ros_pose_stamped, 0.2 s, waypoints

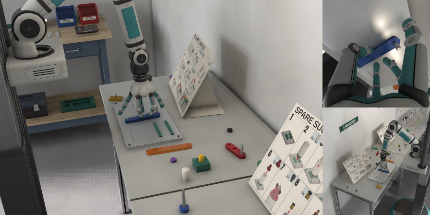R 455 28 49, 0 0 -100, 4 -100 0, 37, tips 0 -27 146, 90 -29 145, 15 21 145, -15 21 146, -99 -32 141. Base. Camera 157 -1525 803, 21 88 -42, 96 -26 -7
pose: {position: {x: 0.4549, y: 0.0277, z: 0.0487}, orientation: {x: 1.000, y: 0.020, z: 0.000, w: 0.001}}
gripper: {position: 0.0367}
thumb: {thumb_x: 0.0000, thumb_y: -0.0268, thumb_z: 0.1464}
index: {index_x: 0.0897, index_y: -0.0291, index_z: 0.1446}
middle: {middle_x: 0.0152, middle_y: 0.0213, middle_z: 0.1454}
ring: {ring_x: -0.0149, ring_y: 0.0214, ring_z: 0.1460}
little: {little_x: -0.0990, little_y: -0.0321, little_z: 0.1407}
base: {forward: 0.0000, left: 0.0000, turn_left: 0.000}

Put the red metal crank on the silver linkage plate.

pose: {position: {x: 0.4549, y: 0.0282, z: 0.0929}, orientation: {x: 1.000, y: 0.020, z: 0.000, w: 0.001}}
gripper: {position: 0.0386}
thumb: {thumb_x: 0.0000, thumb_y: -0.0274, thumb_z: 0.1463}
index: {index_x: 0.1057, index_y: -0.0341, index_z: 0.1356}
middle: {middle_x: 0.0162, middle_y: 0.0223, middle_z: 0.1464}
ring: {ring_x: -0.0157, ring_y: 0.0222, ring_z: 0.1460}
little: {little_x: -0.1080, little_y: -0.0351, little_z: 0.1337}
